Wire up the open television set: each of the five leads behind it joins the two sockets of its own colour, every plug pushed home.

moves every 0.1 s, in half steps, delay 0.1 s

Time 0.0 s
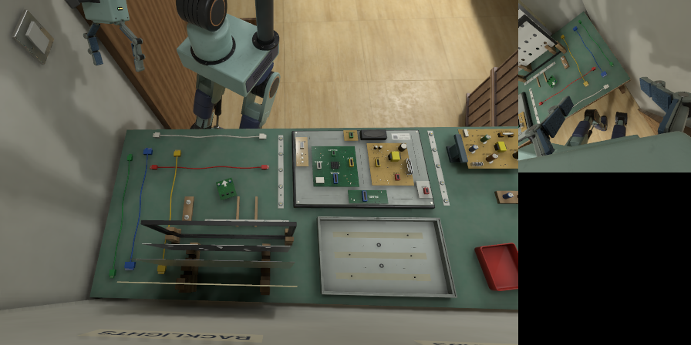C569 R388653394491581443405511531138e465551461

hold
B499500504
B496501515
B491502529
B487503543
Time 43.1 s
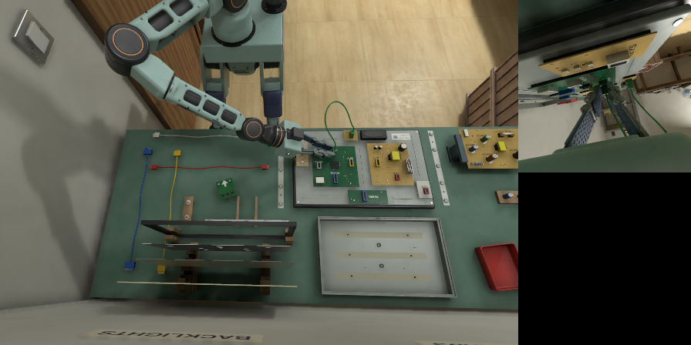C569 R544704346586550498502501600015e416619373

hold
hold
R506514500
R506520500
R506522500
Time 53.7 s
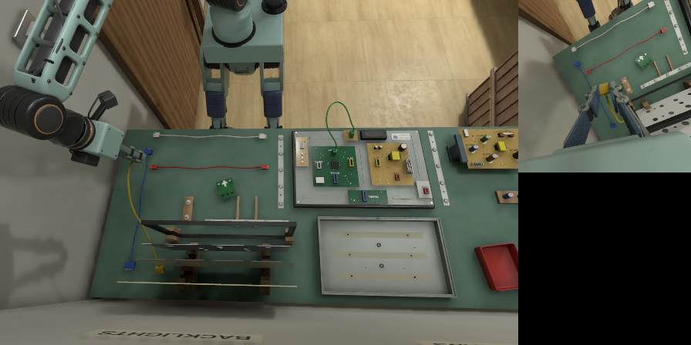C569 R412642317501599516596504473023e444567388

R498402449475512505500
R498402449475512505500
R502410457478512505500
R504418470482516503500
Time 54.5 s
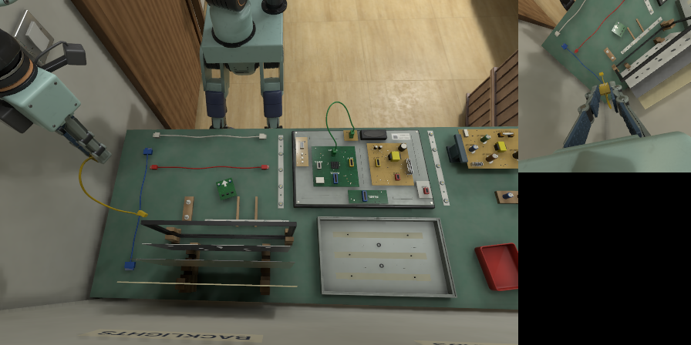C569 R416609309497600493585499447023e449560395

R549496588512534489500e525450570
R561500586513532490500e531456568
R579502574512530492500e536466559
R592504562512526492500e537474552
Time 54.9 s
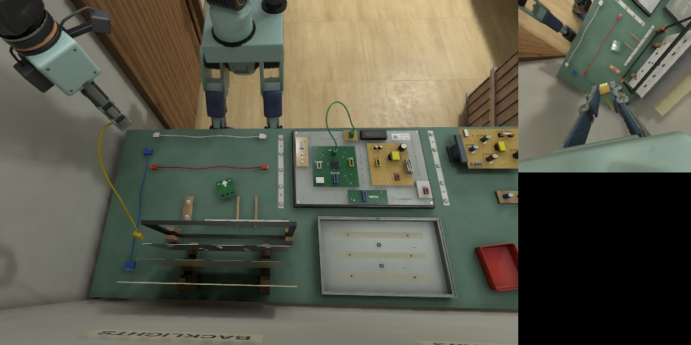C569 R427609327503600500569498428023e455550411

R598504546511522493500
R596506531508518494500
R577504520507514495500
R551502511504510495500
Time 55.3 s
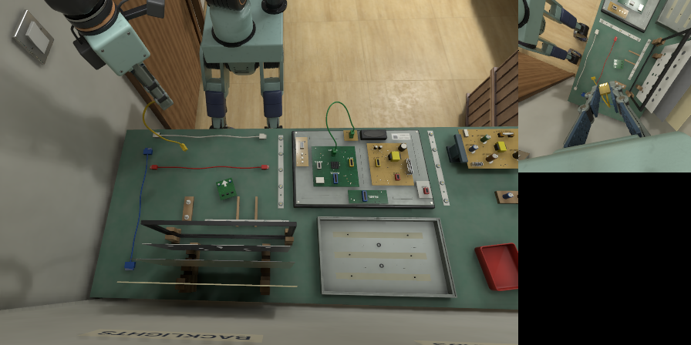C569 R447609336507600505557500418023e462547419

R529502503
R513500500
R506500500
hold
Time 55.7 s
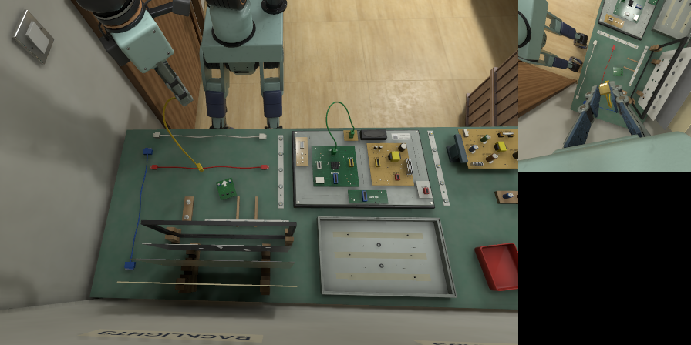C569 R453610337509599506554500416023e463547419

hold
hold
hold
hold
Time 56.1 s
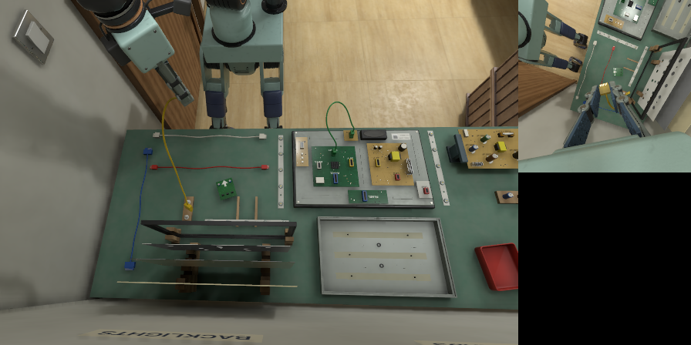C569 R453610337509599506554500416023e463547419

hold
hold
hold
hold
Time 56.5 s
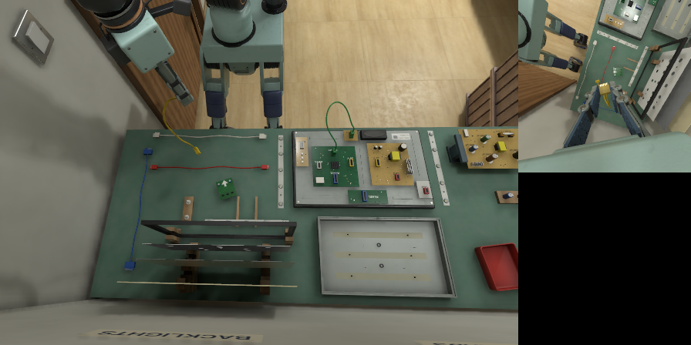C569 R453610337509599506554500416023e463547419

hold
hold
hold
hold
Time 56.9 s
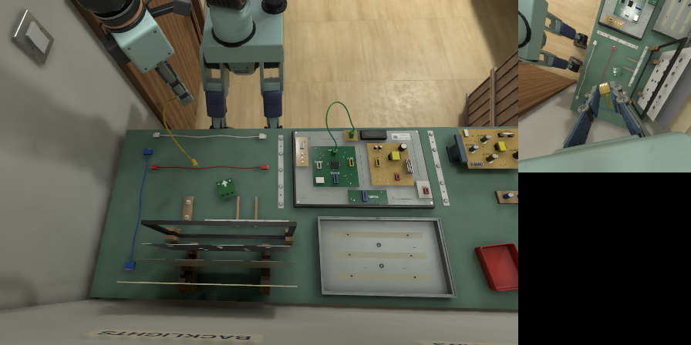C569 R453610337509599506554500416023e463547419

hold
hold
hold
hold
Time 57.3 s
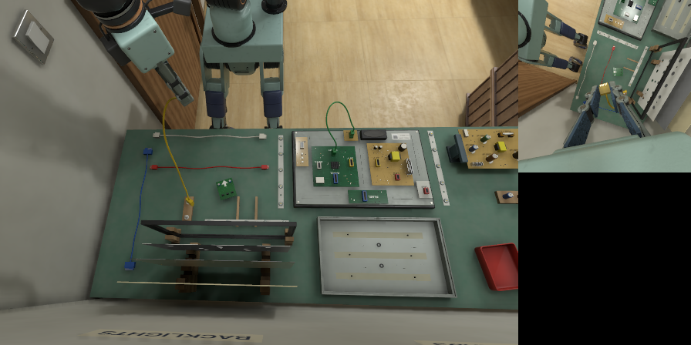C569 R453610337509599506554500416023e463547419

hold
hold
hold
hold
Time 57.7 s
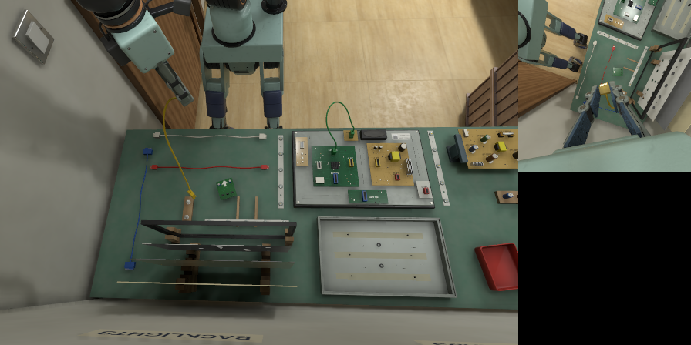C569 R453610337509599506554500416023e463547419

hold
hold
hold
B500501500
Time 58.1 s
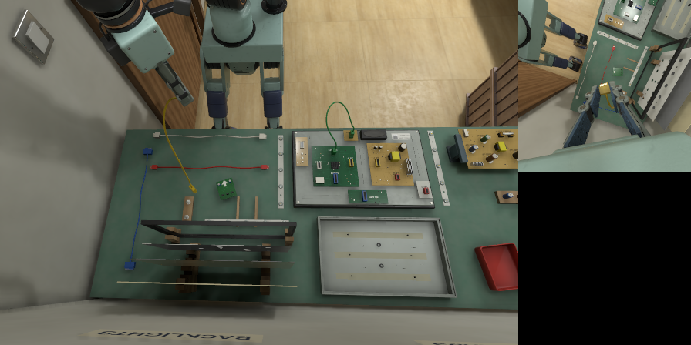C569 R453610337509599506554500416023e463547419

B501504500
B502508500
B503513500
B504517499
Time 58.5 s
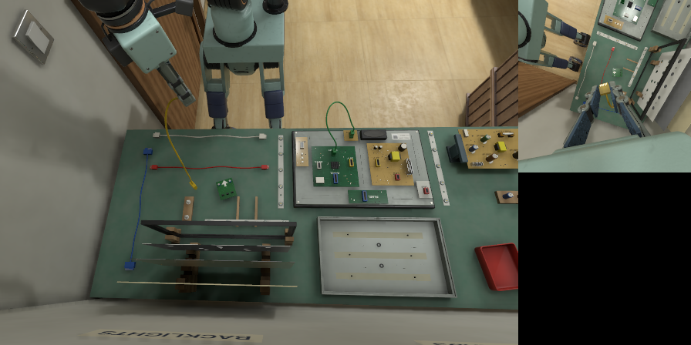C569 R455610336509599506554499416023e466547419

B505520499
B506523500
B507527500
B508530499
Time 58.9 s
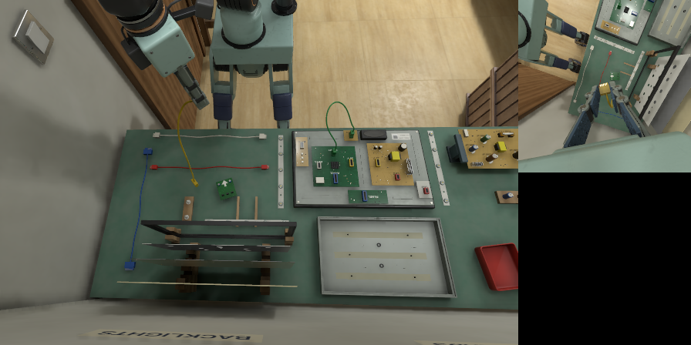C569 R464610334509599505554499416023e475547416

B508532499
B508534499
B509536499
B509537499
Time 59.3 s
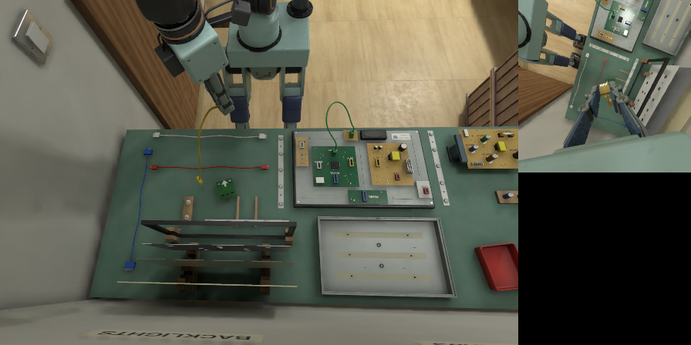C569 R478610330509599506554500416023e490547412

B510539499
B509538500
B509538500
B509538499
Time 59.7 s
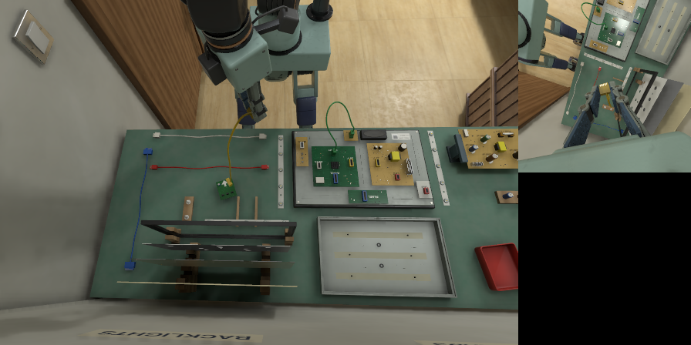C569 R494610325509599506554500416023e506547407

B510537499
B509535499
B508533499
B508531499
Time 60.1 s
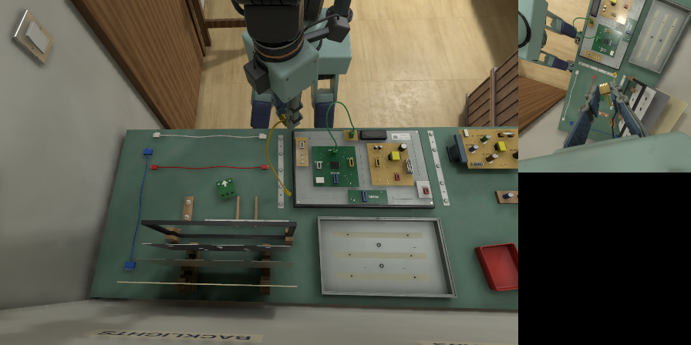C569 R509610321509599506554500416023e521547402

B508529499
B506526500
B505523500
B505519500
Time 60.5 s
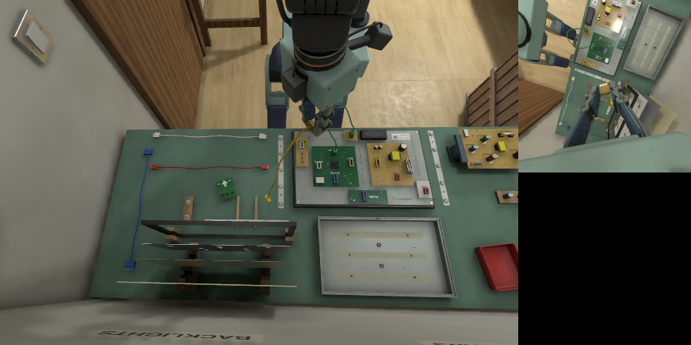C569 R521610317509599506554500416023e533547399

B504515499
B503511499
B502507500
hold
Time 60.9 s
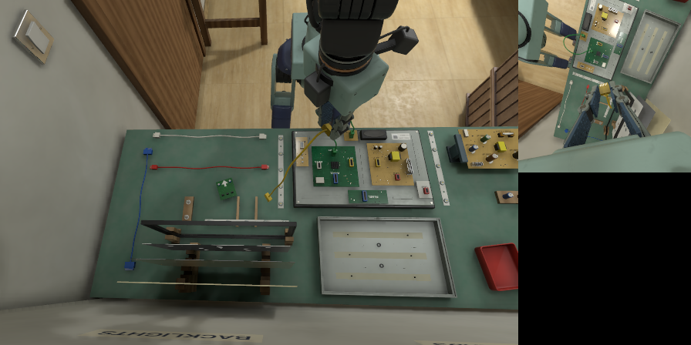C569 R527610315509599505553500415023e538547397

hold
hold
hold
hold
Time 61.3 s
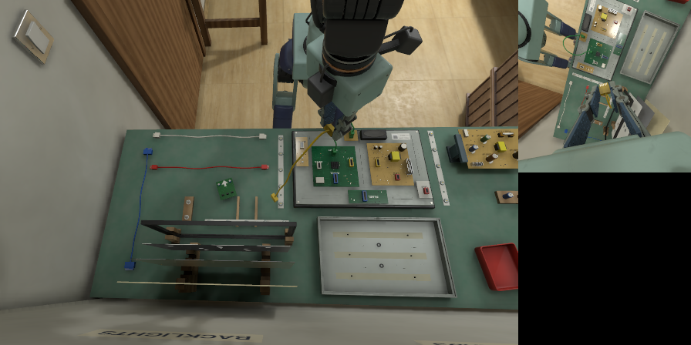C569 R527610315509599505553500415023e538547397

hold
hold
hold
hold
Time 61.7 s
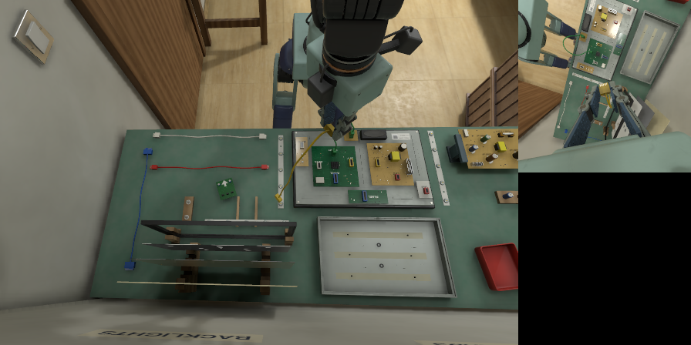C569 R527610315509599505553500415023e538547397

hold
hold
hold
hold
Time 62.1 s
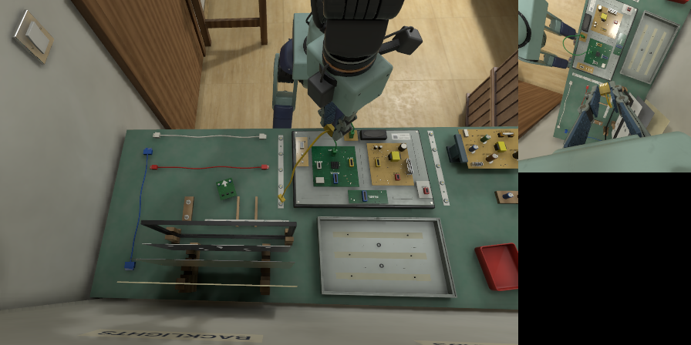C569 R527610315509599505553500415023e538547397

R479486506496510505500
R457472511492520506500
R436468520491528508500
R424476522492534509500
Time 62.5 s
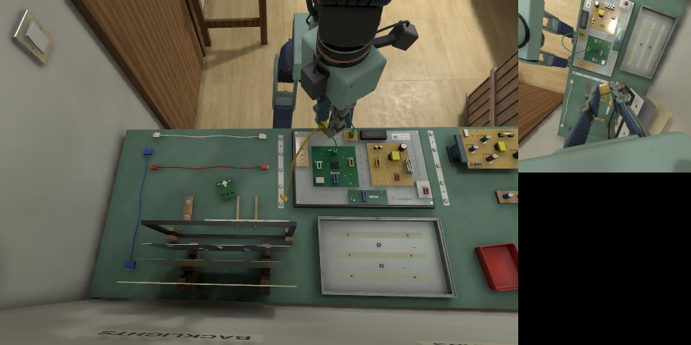C569 R521606317507600501545498411023e538545402

R414490524498538509500
R410502526500538506500
R410520526502536501500
R412534528503536497500
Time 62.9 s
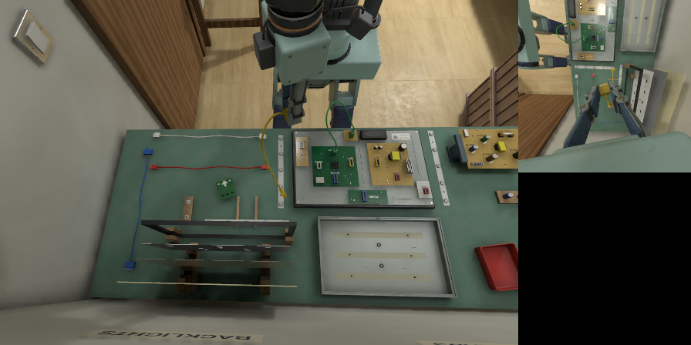C569 R503604322502600498519497402023e536545404

R425552523505530491500
R445568519505524488500
R484578513503516490500
R522576508501510496500
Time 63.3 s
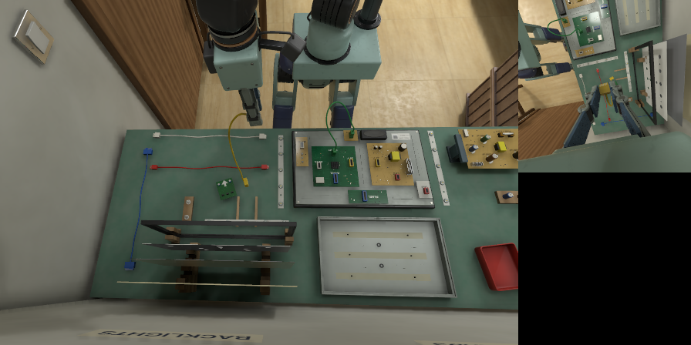C569 R489617327509600500498500400023e532547400

R555562507500504506500
R578550510500500516500
R591536516500498521500
R595528520501500524500
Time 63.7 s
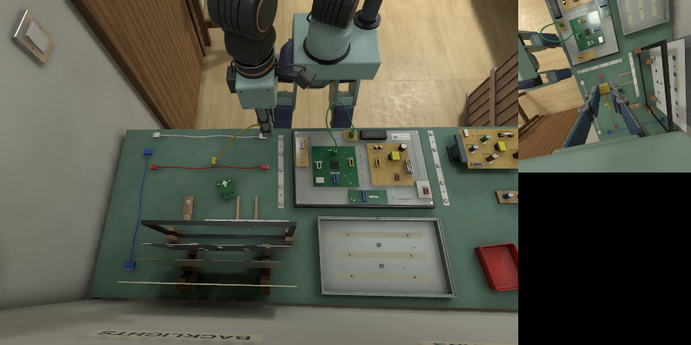C569 R501630329503600500495500400023e539544408

R597534519502500525500
R594538516503500524500
R589544512502500523500
R588548511501500524500
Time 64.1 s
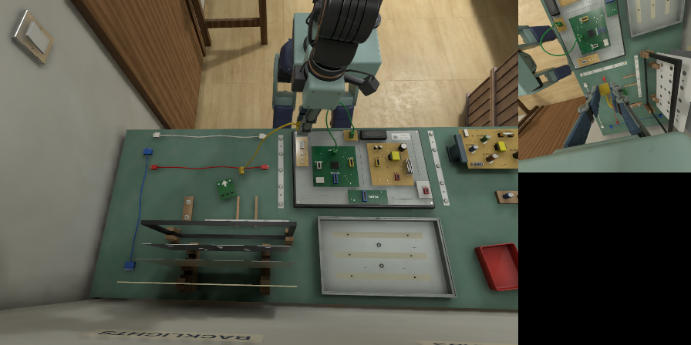C569 R522638332484599501496500400023e544543415

R588556511502500525500
R584560508502500525500
R579564506502500523500
R574568508502502523500
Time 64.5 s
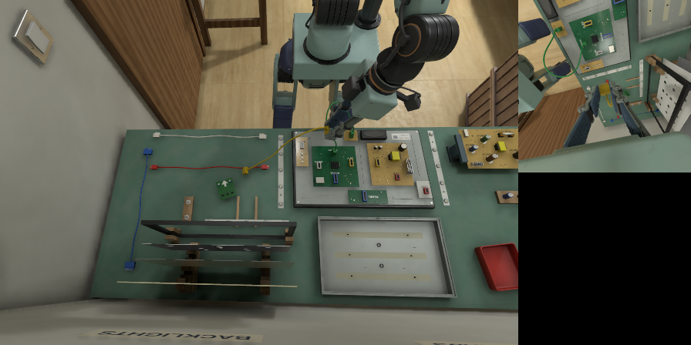C569 R540650334465594501496500400023e547544407

R572576508501502524500
R567578507501500524500
R562582507501500524500
R557584506502500523500e555554397
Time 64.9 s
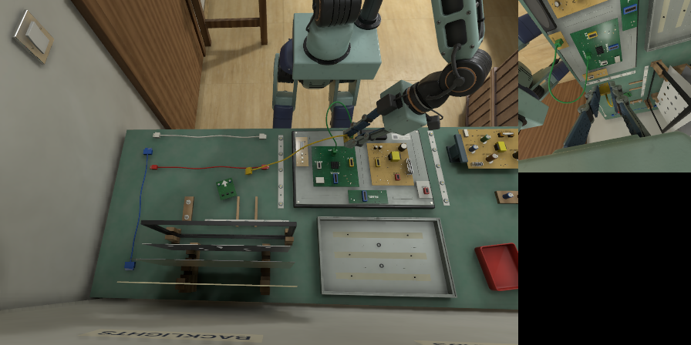C569 R556666335448586503496500400023e555551386

R551586504500500521500e561566402
R546588505500500521500
R536582504499500517500
R524572502498500512500
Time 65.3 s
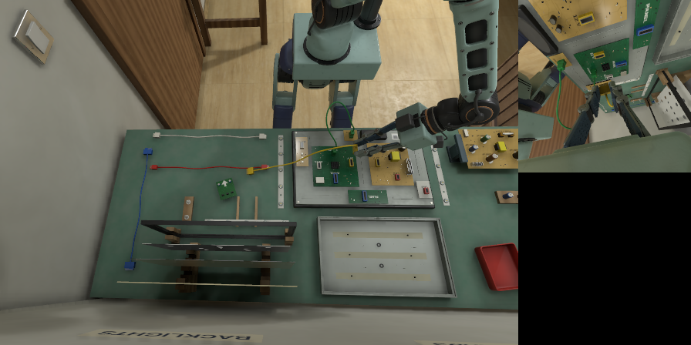C569 R567685336434575503495500400023e570567367

R512548502500498506500
R503528500
R500514500
R500508500
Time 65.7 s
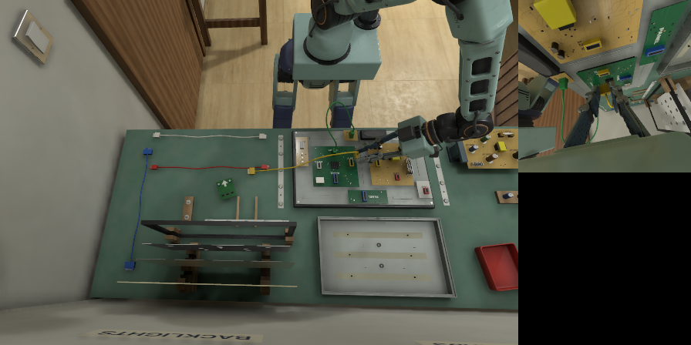C569 R569695336431572503496500400023e575573362

hold
hold
R500500500
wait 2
R498508496497502500500
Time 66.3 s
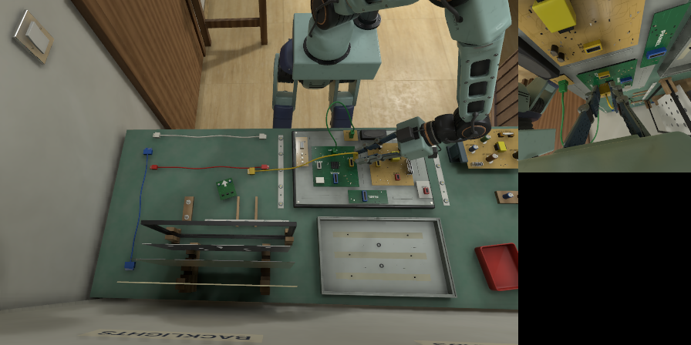C569 R569696336431573503496500400023e575573362

R496518492493504499500
R496522492493504499500
R495520496493502499500
R498516499e516506503
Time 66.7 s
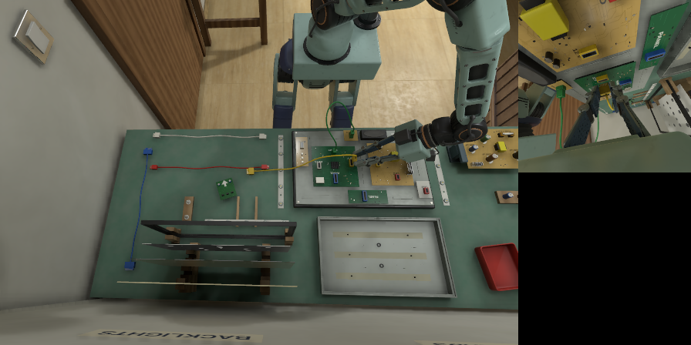C569 R569699335432573501494496400023e577575361

R500510500e519504505
R497506500e515500507
R492506501e510500506
R495506503e510500506
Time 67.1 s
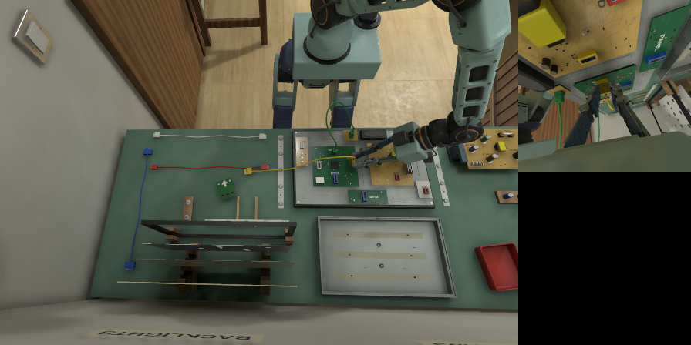C569 R568701335432573500494495400023e580575363

R498508506503500500500e512504505
R497512503508502499500e507510495
R497516500511502499500e497516485
R496516499
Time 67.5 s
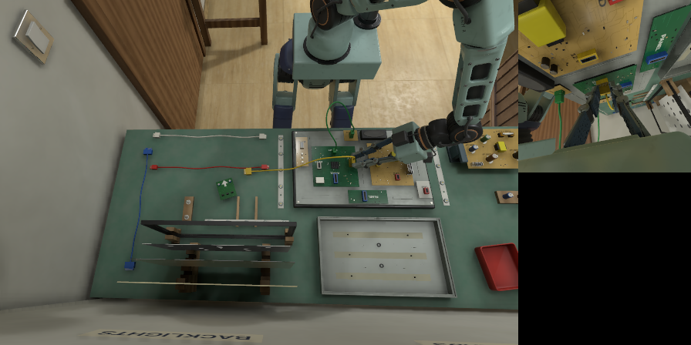C569 R568701335431572502493497400023e581576363

R497516500504500495500
hold
hold
R499506502
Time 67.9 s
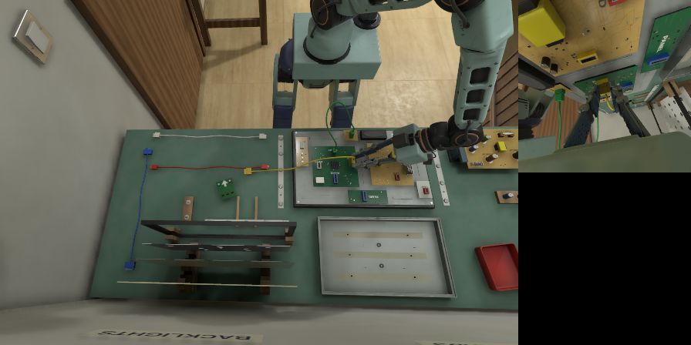C569 R568701335431572503493498400023e581576362

R500494500
R502490501503500497500
R502488501
R500492500
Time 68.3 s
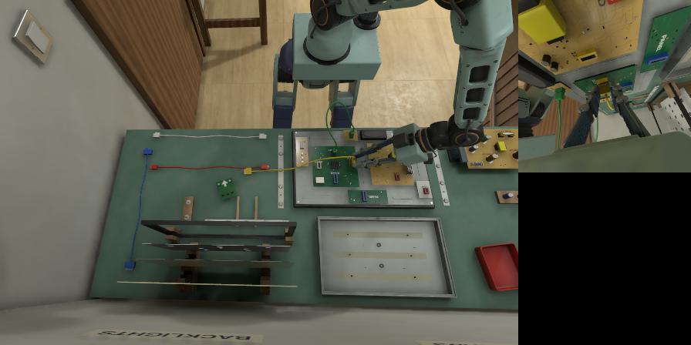C569 R568700335432573504493500400023e580574363

hold
R500498500
hold
hold
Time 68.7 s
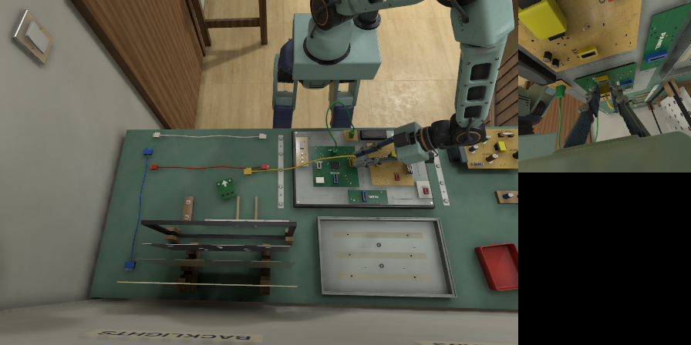C569 R568699335432573504493500400023e580574363

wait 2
R500506500494500500500
R500512503490500499500
R500512503
R499510502497500500500
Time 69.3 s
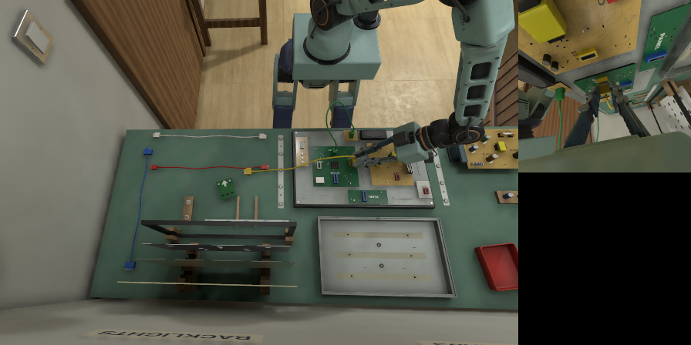C569 R569700335432573501494496400023e581574364

R494508500
R492506501
R493506505
R496508507503502500500
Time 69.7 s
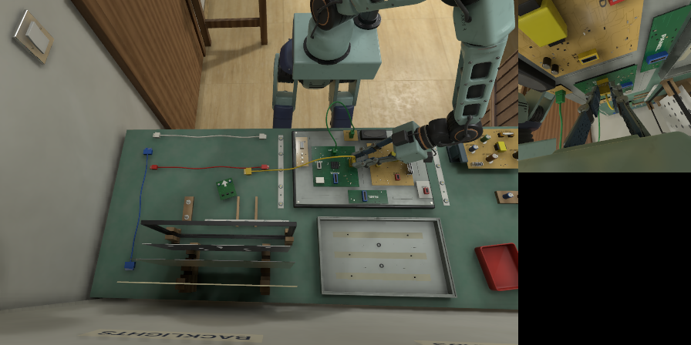C569 R568701335432573501494495400023e581574364

R497510503507502498500
R498514499511500499500
R497514497
hold
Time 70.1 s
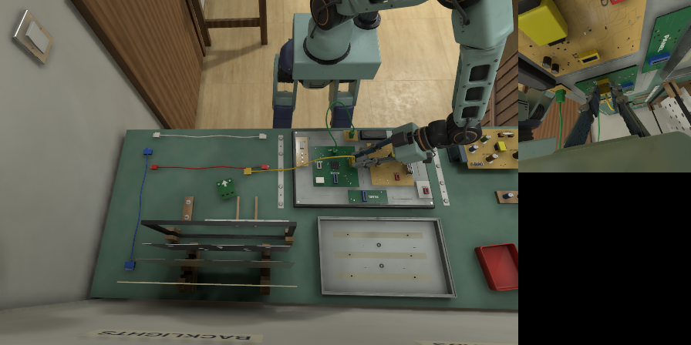C569 R568701335431572504494499400023e581576362

R497514500501502496500
hold
hold
R494520500
R494524500
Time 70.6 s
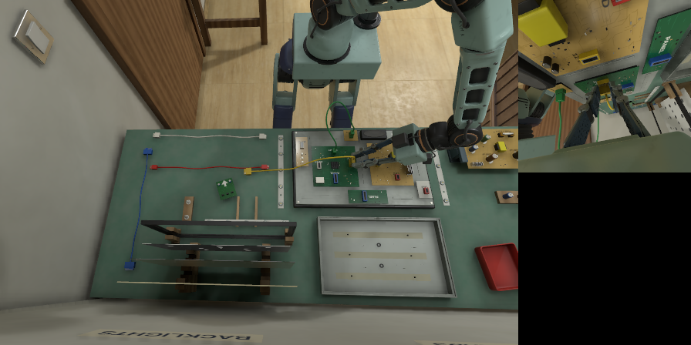C569 R568701335431572504494499400023e581576362

R494530500
R494532500
R494522500
hold
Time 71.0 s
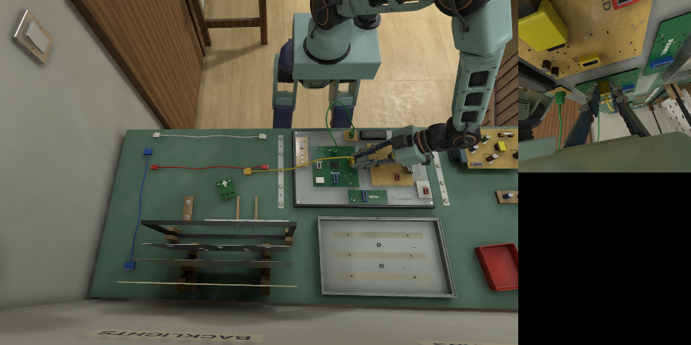C569 R568703335431572504493500400023e582578362

hold
R497510500
R500500500
R500498500
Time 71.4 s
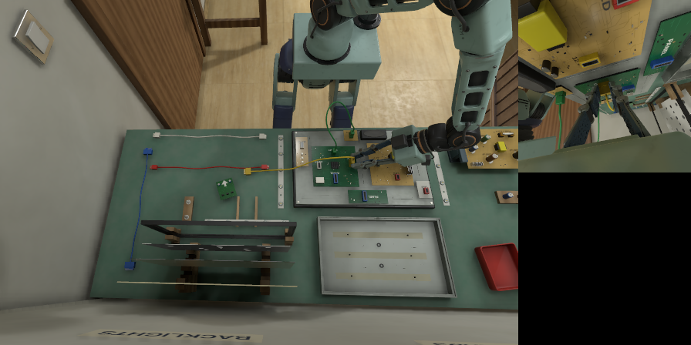C569 R568703335432573504493500400023e581577362

R501496498
hold
hold
R503496500500502500513
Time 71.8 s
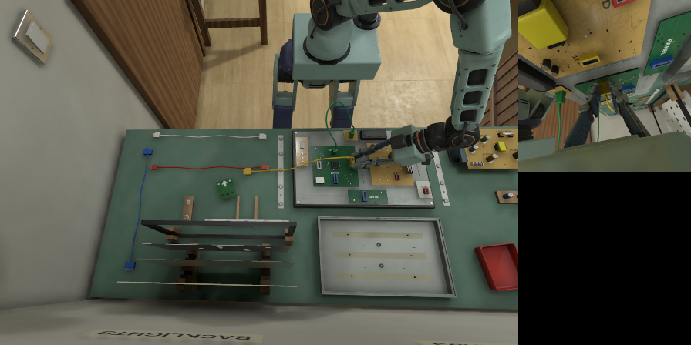C569 R568703335432574505494500400023e581576362

hold
hold
R500502500
R506494500
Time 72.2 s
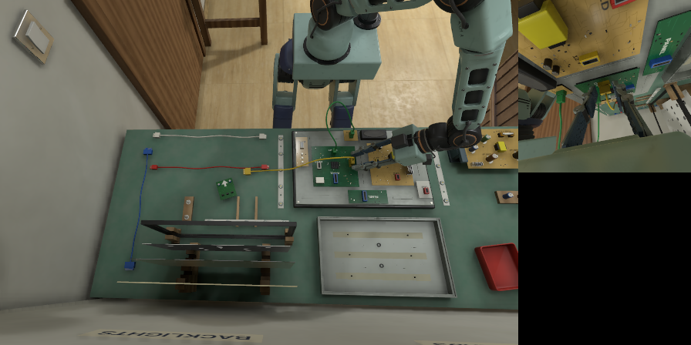C569 R568702335433574505493500400036e581576362

R517478499
R533458499
R547442497
R559432495e502482520
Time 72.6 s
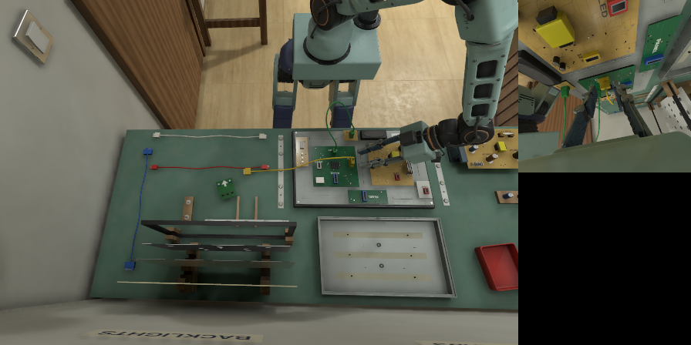C569 R575694335433574505493500400036e581573366

R568426494e505486519
R570422494502498501503e510488519
R570422494502496501503e513490519
R552436494503492503503
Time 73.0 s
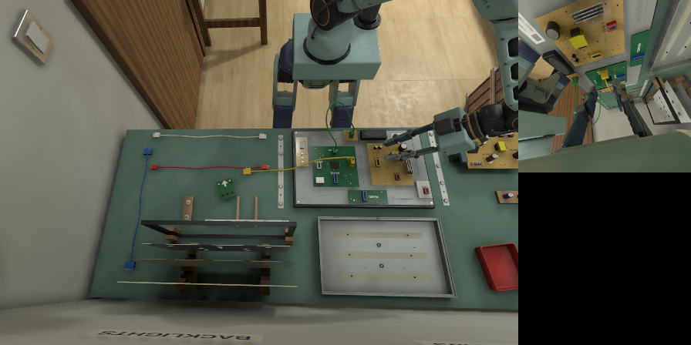C569 R590677334433574504494500400039e582569370

R528452495506484502500
R505464497510474501500
R484476500514468502500
R473484498515466504500
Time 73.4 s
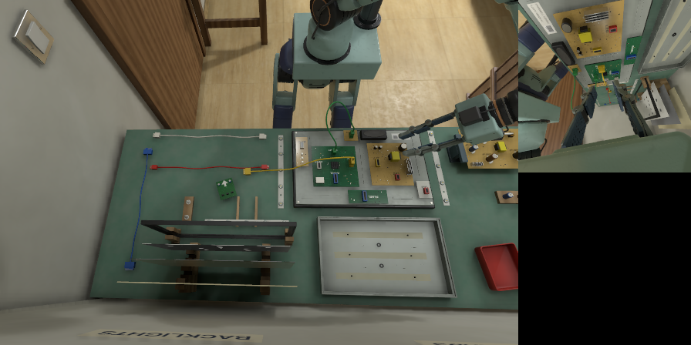C569 R592669333432573498511507401039e581566374

R467486499515464504500
R467486499515464504500
R464488499516466506500
R462490499518466507500
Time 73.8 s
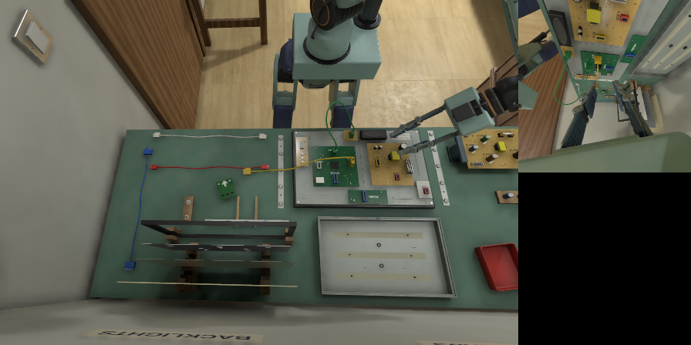C569 R585666333431571487536519409039e576561378

R457490498518466507500
R456490500519468508500
R453490500521470510500
R452492498521470510500
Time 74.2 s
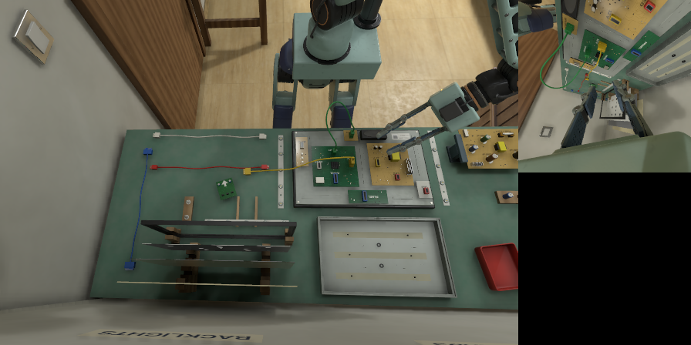C569 R575664333430569480555535424039e570556382

R449494499521470510500
R446496502521470510500
R445496501522472511500
R443496499522472511500
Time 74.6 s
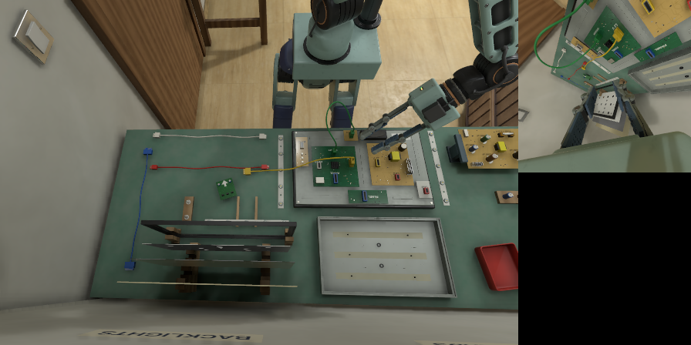C569 R564662333430567476567550445039e564552387

R439500498524472512500
R436502501527474512500
R435502500527474512500
R433504499527476512500
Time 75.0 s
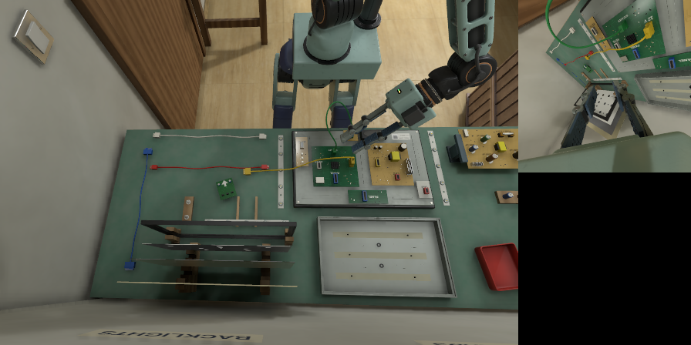C569 R550663332429566474571564470039e559550390

R432506500528478510500
R449506502522484508500
R476504501510492503500
R496500499
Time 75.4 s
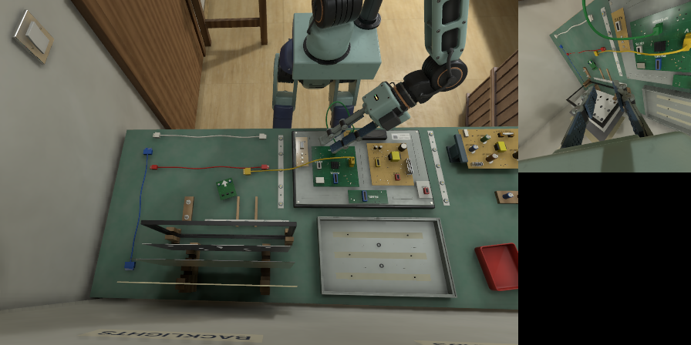C569 R539664332428565475569571489039e556549392

hold
hold
R472506500513490506500
R442512501526482509500
R429516500531480510500
